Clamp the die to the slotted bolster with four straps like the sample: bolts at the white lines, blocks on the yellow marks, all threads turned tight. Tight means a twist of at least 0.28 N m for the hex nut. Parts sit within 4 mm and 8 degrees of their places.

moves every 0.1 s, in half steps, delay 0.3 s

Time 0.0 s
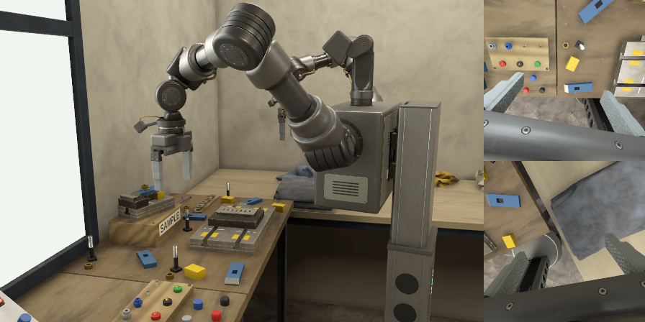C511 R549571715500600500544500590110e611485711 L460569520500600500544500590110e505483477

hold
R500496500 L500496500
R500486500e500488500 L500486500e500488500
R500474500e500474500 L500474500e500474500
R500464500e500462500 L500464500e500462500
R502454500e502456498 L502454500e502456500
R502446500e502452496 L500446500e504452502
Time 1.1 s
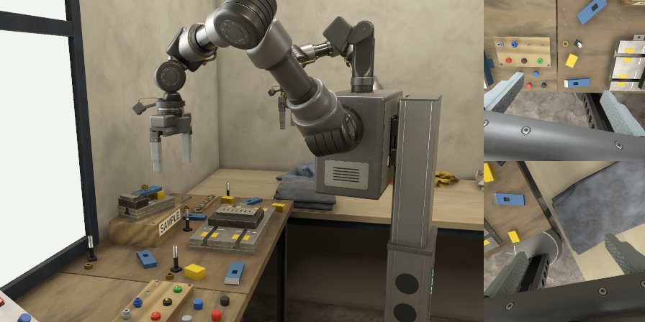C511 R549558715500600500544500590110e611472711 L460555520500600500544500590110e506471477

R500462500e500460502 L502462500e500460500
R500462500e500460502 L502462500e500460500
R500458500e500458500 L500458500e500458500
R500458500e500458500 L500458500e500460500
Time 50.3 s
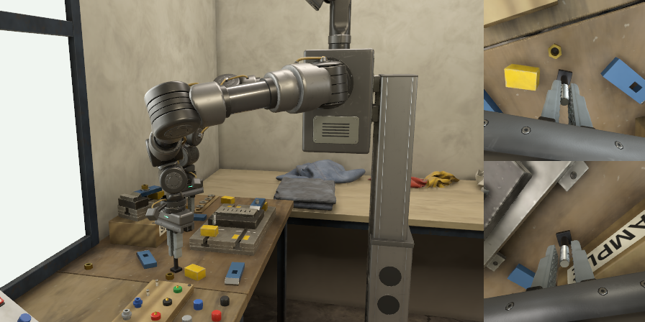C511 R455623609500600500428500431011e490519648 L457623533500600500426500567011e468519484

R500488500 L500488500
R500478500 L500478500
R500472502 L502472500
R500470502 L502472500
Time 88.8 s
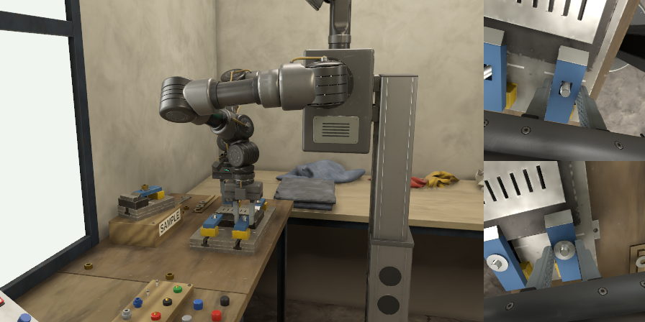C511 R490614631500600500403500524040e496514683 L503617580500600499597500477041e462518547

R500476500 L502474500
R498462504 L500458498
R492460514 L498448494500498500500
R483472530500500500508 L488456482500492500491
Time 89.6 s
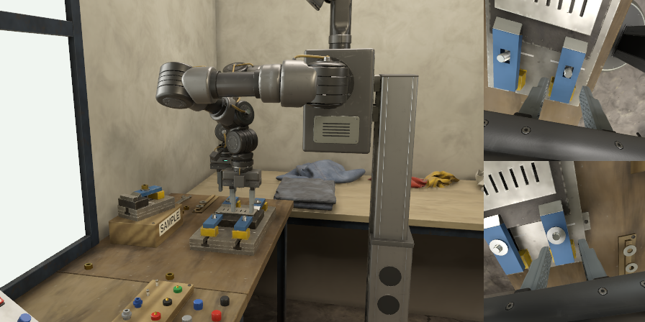C511 R486606638500600500403500524048e499508690 L500606576500600500599500483037e460509540

R450536579 L436524420500468500500e503506382
R452540577e510510518 L438526424500468500500e511512388
R452542577e510524516 L440530426500468500500e515512396
R452542577 L438534424500468500500
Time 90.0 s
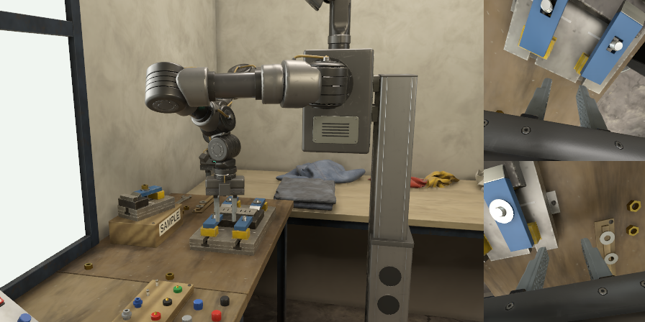C511 R475612655500600500403500524048e503510699 L486610560500600500600500506037e459510516

R458542571 L438536424500468500500
R462530559 L438530428500468502500
R475522541 L438532424500468502500
R487512522 L440532426500470502500
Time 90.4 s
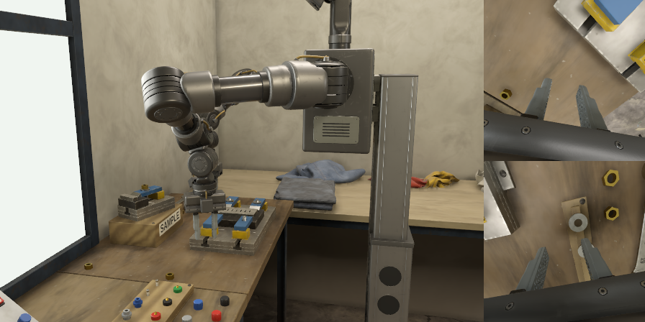C511 R465621671500600499403500524048e505516701 L473617544501600500595499530037e463513494

R494504508 L446530431500472500500e523510453
L452524443500476500500
L467516461500482502500e517518472
L481508479500490502500e513520480
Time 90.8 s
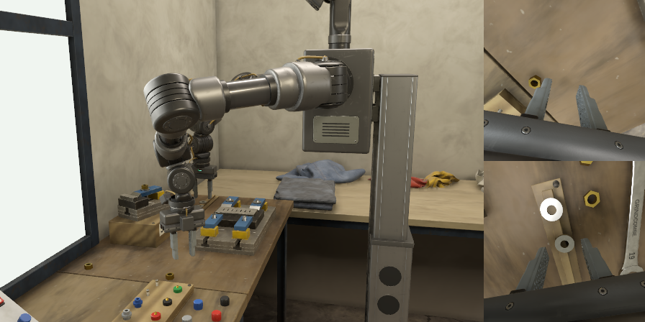C511 R461625678500600500403500524048e505518701 L460624528500600500586500551037e468516481

L492502490
L498500498
hold
hold
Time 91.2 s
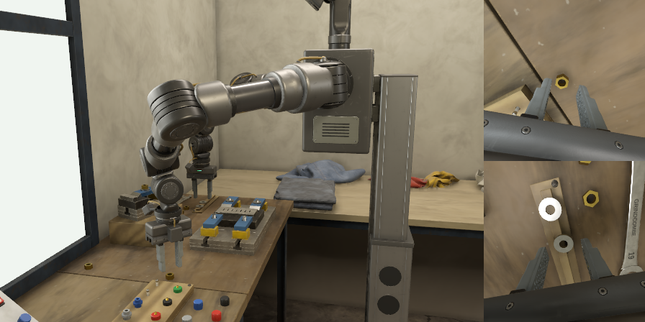C511 R461625678500600500403500524048e505518701 L455626522500600500581500558037e471519476

hold
R500508498
R502516498
R502520500
R500518502
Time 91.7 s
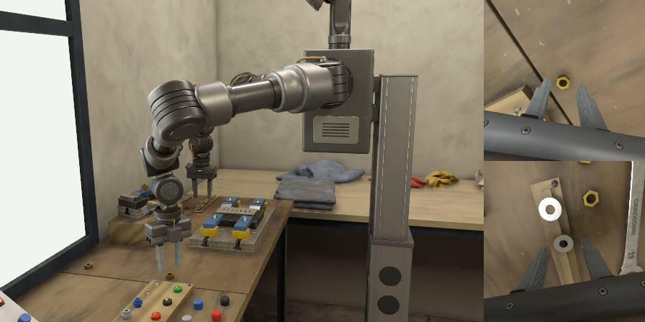C511 R461625677500600500403500524048e505519701 L455626522500600500581500558037e471519477

R500514500
R500510500
hold
hold
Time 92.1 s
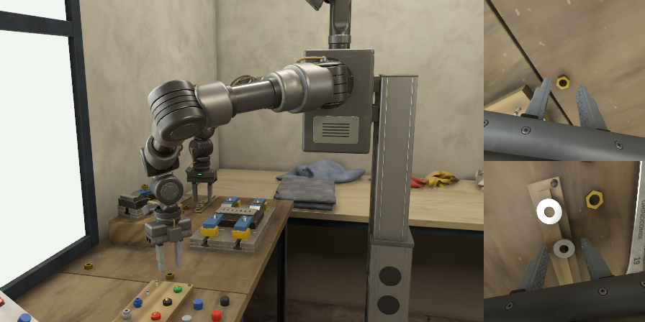C511 R462629677500600500403500524048e505522700 L455626522500600500581500558037e471519477

R500498500500500500460
R500498500500500500460
R500500500500500500460
R500500500500500500460
R500500500500500500468
hold
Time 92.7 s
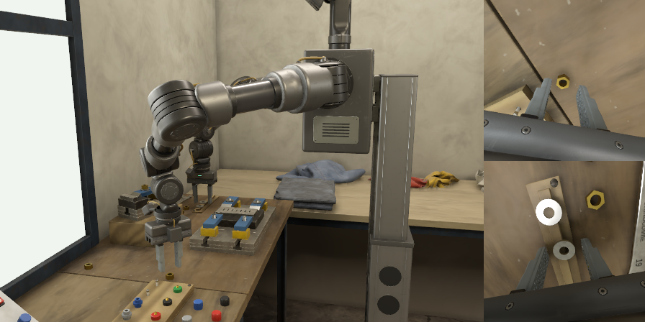C511 R462630677500600500403500524039e505522699 L455626522500600500581500558037e471519477

R500498500
R500488500
R500478500
R502472500
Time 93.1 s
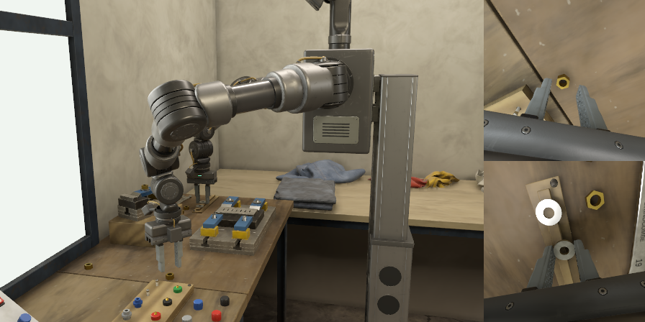C511 R462630677500600500403500524029e505522699 L455626522500600500581500558037e471519477

R502474500
R500482500
hold
hold
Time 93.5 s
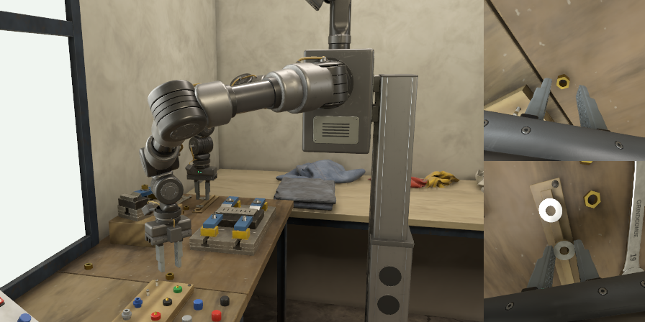C511 R462625677500600500403500524029e506518701 L455626522500600500581500558037e471519477

hold
R509494482
R517484462e492484492
R526474437
R536466417
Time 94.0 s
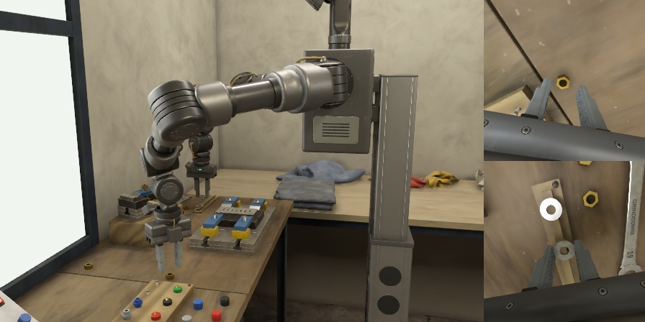C511 R462624677500600500403500524029e506518701 L455626522500600500581500558037e471519477

R539464409
R539464409
R539464409
R539464409e473480453
